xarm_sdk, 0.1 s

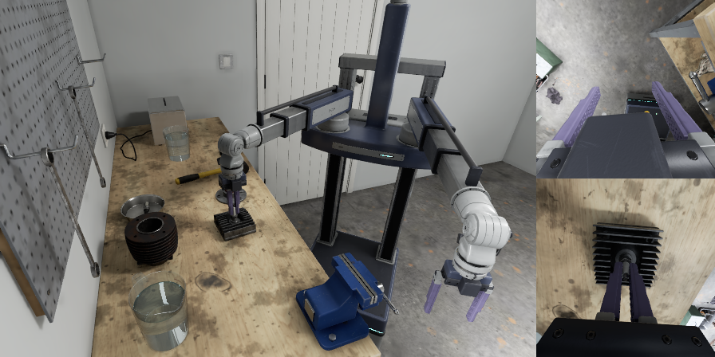R 621 -337 935, 1 0 -100, -77 64 -1, 10. L 752 311 934, 0 -1 -100, 20 -98 1, 80. Camera 1374 134 1569, -79 -36 -50, -42 91 1
right.set_servo_cartesian([621.4, -337.4, 934.7, -179.6, 0.1, -129.6])
right.set_gripper_position(102)
left.set_servo_cartesian([751.7, 310.8, 934.3, 179.7, 0.0, 11.4])
left.set_gripper_position(850)

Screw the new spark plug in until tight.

right.set_servo_cartesian([620.3, -336.7, 934.1, -180.1, 0.2, -159.6])
right.set_gripper_position(5)
left.set_servo_cartesian([752.2, 310.4, 933.7, 179.7, 0.0, 11.4])
